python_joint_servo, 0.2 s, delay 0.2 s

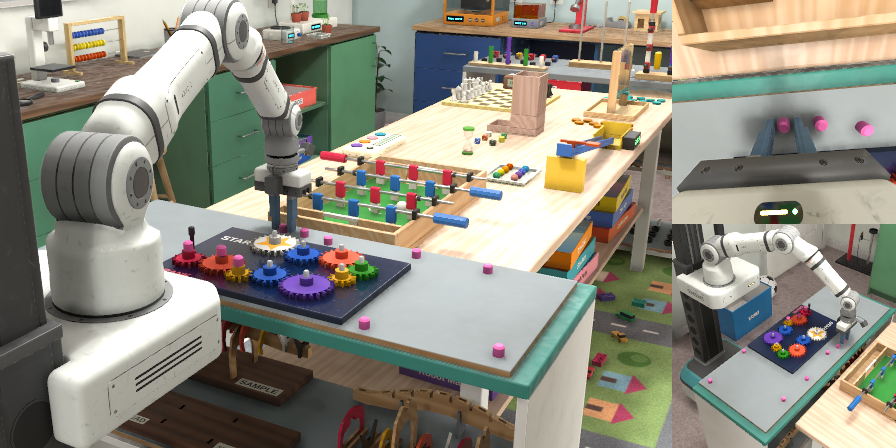R joints -13 64 66 0 49 13, 726 156 29, 0 0 -100, 0 -100 0, 27. Torso joints 535. Base. Camera -703 -770 637, 82 46 -34, 49 -87 0
arm.servo_j([-0.230, 1.123, 1.154, 0.000, 0.862, 0.228])
arm.gripper.move(0.027)
torso.move(0.535)
base.move(0.000, 0.000, 0.000)

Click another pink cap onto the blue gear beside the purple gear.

arm.servo_j([-0.231, 1.126, 1.154, 0.000, 0.858, 0.229])
arm.gripper.move(0.000)
